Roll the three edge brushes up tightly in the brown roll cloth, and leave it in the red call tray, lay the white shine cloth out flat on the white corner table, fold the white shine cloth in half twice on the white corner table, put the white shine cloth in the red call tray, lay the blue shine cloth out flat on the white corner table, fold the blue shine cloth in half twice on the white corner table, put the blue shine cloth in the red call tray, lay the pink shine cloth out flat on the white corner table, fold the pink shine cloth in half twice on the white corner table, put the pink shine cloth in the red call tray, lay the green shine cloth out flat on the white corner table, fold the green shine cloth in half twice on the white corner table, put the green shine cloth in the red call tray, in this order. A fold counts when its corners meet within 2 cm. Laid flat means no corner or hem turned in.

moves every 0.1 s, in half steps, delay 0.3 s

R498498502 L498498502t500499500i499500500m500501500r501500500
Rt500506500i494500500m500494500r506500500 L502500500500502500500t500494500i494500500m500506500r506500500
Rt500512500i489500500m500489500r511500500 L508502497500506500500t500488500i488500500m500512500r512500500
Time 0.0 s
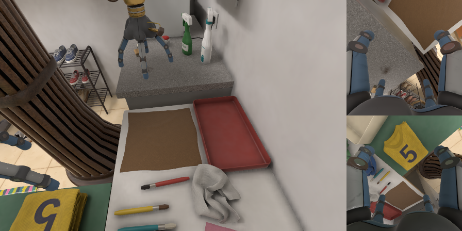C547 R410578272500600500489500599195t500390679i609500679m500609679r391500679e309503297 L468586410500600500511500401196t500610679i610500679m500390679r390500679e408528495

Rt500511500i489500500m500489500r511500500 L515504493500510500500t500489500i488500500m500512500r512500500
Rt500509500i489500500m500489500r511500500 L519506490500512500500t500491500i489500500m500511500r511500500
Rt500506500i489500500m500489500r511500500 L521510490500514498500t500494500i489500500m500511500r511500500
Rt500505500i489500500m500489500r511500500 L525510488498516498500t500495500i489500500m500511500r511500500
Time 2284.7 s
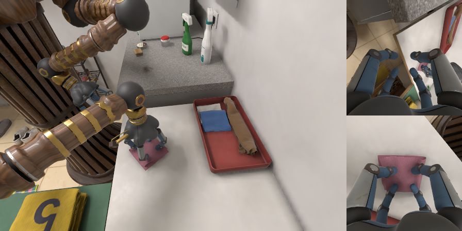C547 R468642336500600500495500600059t500461679i539500679m500540679r460500679e398562259 L419632380564575485568453555054t500537679i537500678m500463679r463500678e467535398

R484502499500472502500e496488496
R484502499500472500500e494492496
R482502499500470500500i501500501e490500495
R482502497500470502500m500501500
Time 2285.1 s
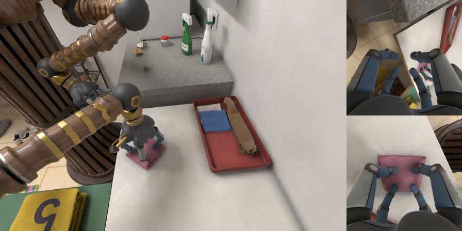C547 R465642335500600501474499597060t500460679i540500679m500540679r461500679e396560258 L419632380564575485568453555054t500537679i537500678m500463679r463500678e467535398

R484502497498472502500
R484502499498472500500r500501500
R484502499500470500500
R484502499500470502500
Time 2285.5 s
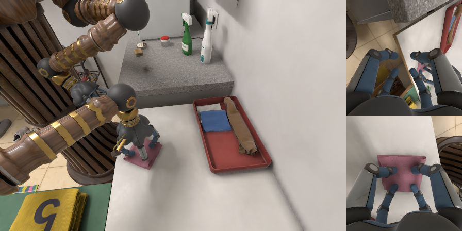C547 R462642334500600500454500589060t500460679i540500679m500540679r461500679e394559257 L419632380564575485568453555054t500537679i537500678m500463679r463500678e467535398

R484502497500472502500
R484502497500472500500i501500500
R484502497500472500500e492494497
R482502499500474500500e494492498
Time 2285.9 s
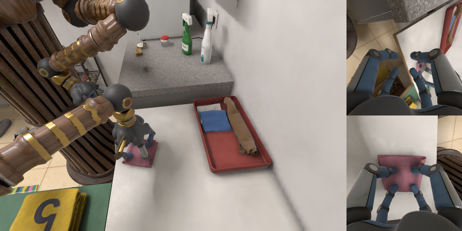C547 R459642333500600501435499576060t500460679i539500679m500540679r461500679e392558256 L419632380564575485568453555054t500537679i537500678m500463679r463500678e467535398

R482502499500482500500
R480502500
R478502500
R474502500i502501501
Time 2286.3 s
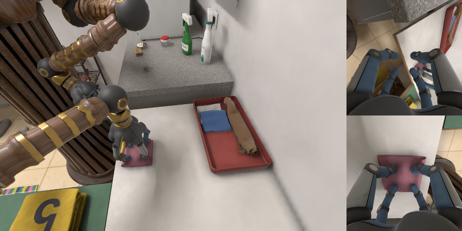C547 R456642333500600501423500563060t500460679i539500679m500540679r461500679e389556254 L419632380564575485568453555054t500537679i537500678m500463679r463500678e467535398

R474502500t500501500
R474502500
R474502500m500501500
R476502500
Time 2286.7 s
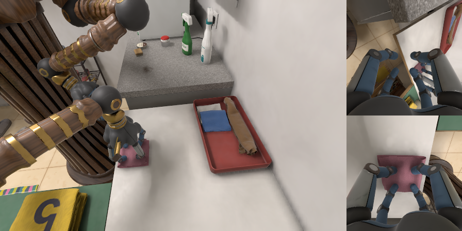C547 R451642332500600501422500563060t500460679i540500679m500540679r461500679e385556253 L419632380564575485568453555054t500537679i537500678m500463679r463500678e467535398

R478502500
R480502500r499500501
R484502501t500499500
R488502501
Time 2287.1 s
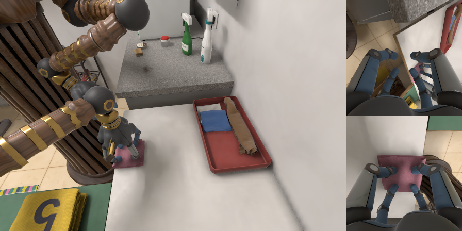C547 R447642332500600501422500563059t500461679i540500679m500540679r461500679e382556251 L419632380564575485568453555054t500537679i537500678m500463679r463500678e467535398

R492502501r499501500
hold
Rm501500500
hold
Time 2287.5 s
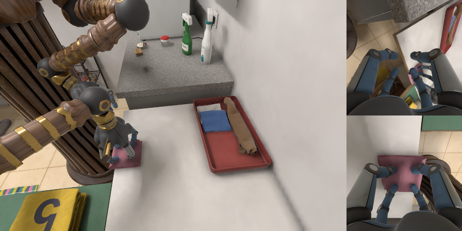C547 R444642331500600501422500563060t500460679i540500679m500540679r460500679e380556251 L419632380564575485568453555054t500537679i537500678m500463679r463500678e467535398

hold
Rm499500500
Re504494502 L498500502e502498502
R498504502e504490502 Le502496498
Re504492504
Re502494502 Le500494496
Re502494502 L498502504e500492496
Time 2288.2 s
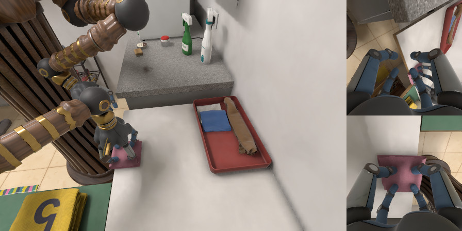C547 R444642331500600501422500563060t500460679i540500679m500540679r460500679e381555251 L419632380564575485568453555054t500537679i537500678m500463679r463500678e466535398

Ri502500500m501500500e502492504 Le500490496
Re502490504 Le500490496
Re502490504 Le498490496
Rt500501500r500500501e502492504 Le500492496
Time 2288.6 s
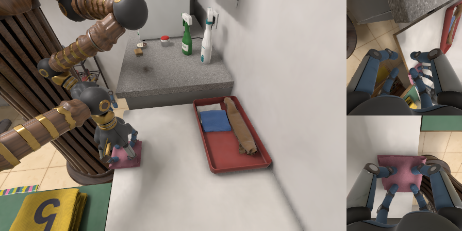C547 R444642331500600501422500563060t500460679i540500679m500540679r460500679e381552251 L419632380565575485568453556054t500537679i537500678m500463679r463500678e466533396

Re500492504 Le500490498
Ri501499501e502488506 Le498488498
Re502486506 Le498486496
R496502502t500499500m499500500e502486506 L498498502e498486496
